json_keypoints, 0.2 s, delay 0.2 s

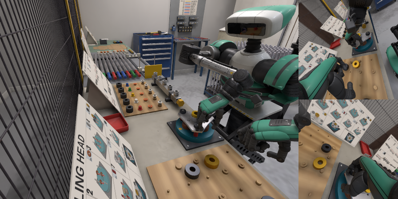R 423 194 83, 1 -1 -100, 98 -20 1, 23, tips 15 17 124, 17 67 124, 6 43 75, -10 40 66, -22 39 59. L 416 391 142, 0 0 -100, -50 86 0, 23, tips 16 -20 106, 17 -73 107, 6 -44 74, -10 -40 67, -22 -39 60. Base. Camera 806 590 480, -29 -83 -48, -95 32 1
{"right": {"points": [422.6, 194.2, 203.3, 402.3, 197.8, 83.2, 444.1, 189.3, 83.4], "thumb": [15.1, 17.4, 124.2], "index": [17.3, 66.6, 124.1], "middle": [6.1, 43.4, 74.6], "ring": [-9.7, 40.2, 66.1], "little": [-21.6, 39.3, 59.3]}, "left": {"points": [416.4, 390.9, 262.3, 405.3, 409.5, 142.3, 427.1, 372.0, 142.3], "thumb": [16.3, -20.2, 106.0], "index": [16.8, -73.4, 107.0], "middle": [6.2, -43.9, 74.3], "ring": [-9.7, -40.4, 66.6], "little": [-21.7, -39.4, 60.0]}, "base": [0.0, 0.0, 0.000]}

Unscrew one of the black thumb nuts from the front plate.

{"right": {"points": [406.8, 184.5, 203.8, 384.8, 188.7, 83.7, 430.1, 179.4, 84.0], "thumb": [15.3, 17.7, 124.3], "index": [15.2, 74.6, 125.2], "middle": [6.0, 43.4, 74.7], "ring": [-9.7, 40.2, 65.4], "little": [-21.4, 39.3, 59.1]}, "left": {"points": [415.6, 389.5, 263.2, 404.6, 408.3, 143.2, 426.5, 370.7, 143.2], "thumb": [16.3, -20.1, 106.0], "index": [16.8, -73.5, 107.1], "middle": [6.2, -43.9, 73.7], "little": [-21.5, -39.4, 60.1]}, "base": [-0.4, -0.1, 0.000]}
